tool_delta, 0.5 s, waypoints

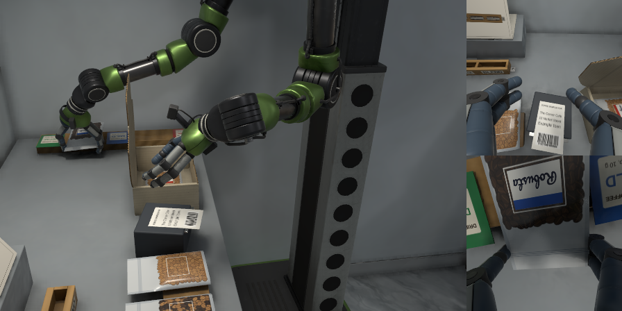R -464 626 1287, -1 98 21, 100 0 7, 90, tips 0 -54 146, 12 53 147, -12 54 146. L -149 444 822, -76 64 -3, -4 0 100, 65, tips 0 41 145, 12 -41 147, -12 -41 147. Base. Camera 1463, 1 45 89, 100 -3 0

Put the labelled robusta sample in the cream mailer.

R526504435500500501484t500529498i500479500m500477500 L500500500500500500501t500501501i500499500m500499500 B499500500
